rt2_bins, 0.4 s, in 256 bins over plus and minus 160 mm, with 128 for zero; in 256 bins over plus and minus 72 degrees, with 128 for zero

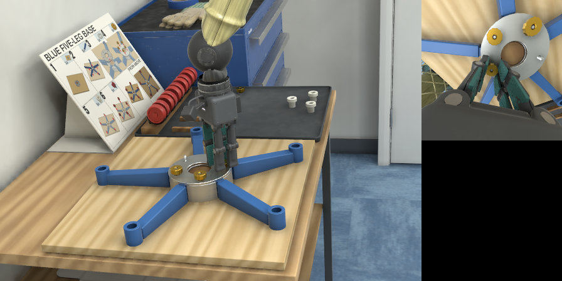R 690 -65 91, -1 0 -100, 59 -81 -1, 22. Base. Camera 481 1058 657, 18 -89 -42, -98 -15 -10

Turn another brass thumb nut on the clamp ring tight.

0 126 130 126 129 129 127 254 128 128 128
